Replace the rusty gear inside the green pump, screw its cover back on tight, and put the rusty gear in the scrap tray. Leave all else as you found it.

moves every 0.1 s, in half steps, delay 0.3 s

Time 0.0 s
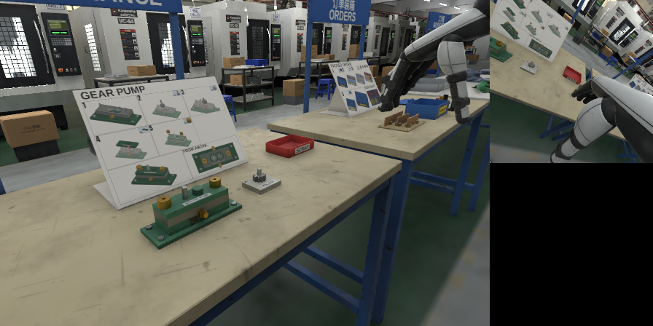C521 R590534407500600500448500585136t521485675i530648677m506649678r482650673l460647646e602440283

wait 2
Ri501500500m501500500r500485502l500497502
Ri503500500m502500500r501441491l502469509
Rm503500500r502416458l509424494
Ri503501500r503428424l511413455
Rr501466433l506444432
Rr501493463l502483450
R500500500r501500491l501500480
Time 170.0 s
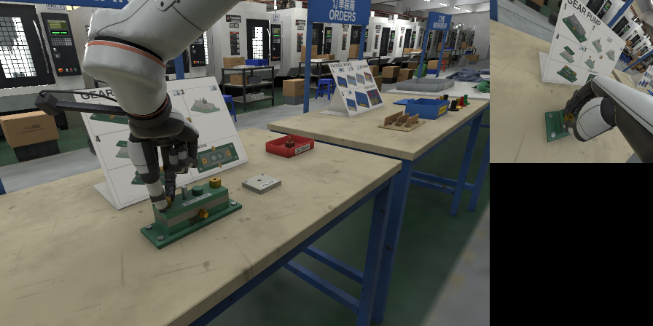C521 R453565375500600500490500600014t519548676i534580677m510586678r485561579l469559572e551458310

Rt500499500i500501500m500501500
Rt500499499i500501499m500502499
Rt500499499i500501499m500503499
Rt500496500i499506500m500505500r500499502l500499502
Rt502496500i499508500m500503500r500498506l501498505
Rt502498500i499508500r500498505l502496506
Rt502500500i500503500r500498509l501498507
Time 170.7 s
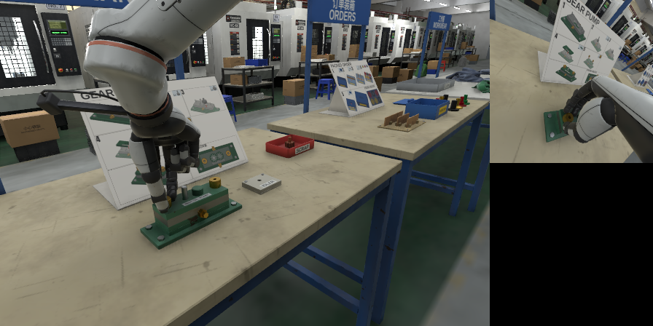C521 R454565375500600500492500600020t519544676i535584677m509588678r485561579l469559572e551458310

Rr500500506
Rr500500505l500500503
Ri500499500r500500503l501500502
Rr500500503l501500502
Rr500500502l501500503
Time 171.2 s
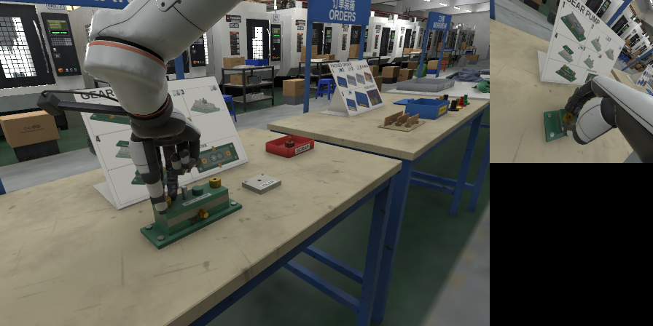C521 R454565375500600500492500600029t521542676i534592678m509591678r486558589l469556580e551458310

R503496499r500499502
R503490499
R503482499
R503468499
R506456496500496500500t501496500i500504500m500504500
R515446487500488500500t501491500i500510500m500509500
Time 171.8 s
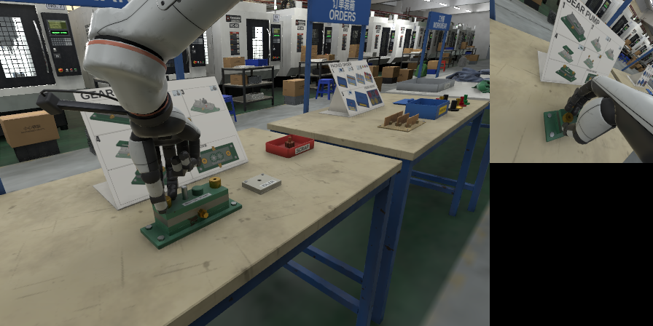C521 R454565375500600500492500600028t521542676i534591678m509591678r486557594l470556584e551458310

R524438476500478500500t500486500i500515500m500514500
R535436463500466500500t500483500i500517500m500517500
R545436455500458500500t500487500
R553438448497452501500
R553440448497450501500i500502500
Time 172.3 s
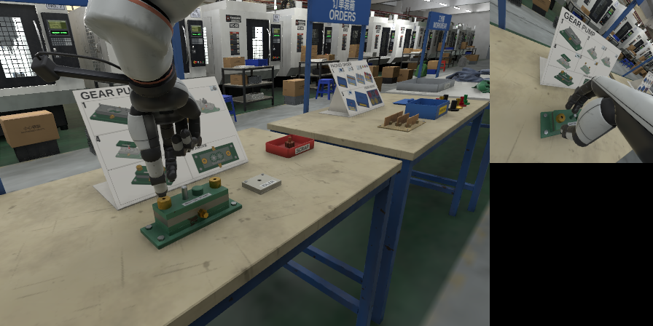C521 R457553372500600500482500598045t521534677i534600678m509600678r486557594l470556584e559452307

R546448453498456499500
R537458462498464499500
R528470473498474499500
R518482484498486499500
R508492493496494500500
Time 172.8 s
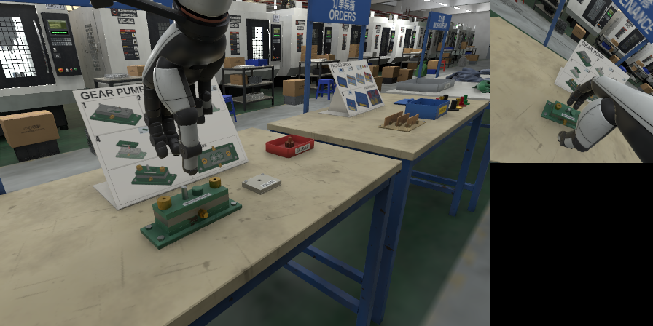C521 R469537359500600501443499582070t521521677i534612678m509612678r486557594l470556584e584441298

R503498499
hold
R502498501500500500500
hold
hold
